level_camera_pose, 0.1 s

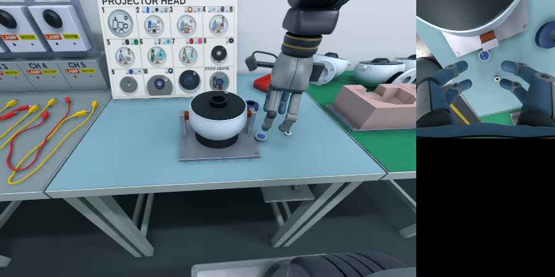R 161 242 330, -2 100 0, 27 0 96, 56, tips 18 -38 142, 18 34 136, -18 34 137, -18 -34 136. Base. Head -4 43. Camera 1071, 0 68 73, 100 0 0
R540560332498600500527500596056t500500500i500500500m500500500r500500500 B500500500 E500500

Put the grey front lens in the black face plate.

R540567333498600500502500600053t500501498i500500499m500500499r500501499 E499500
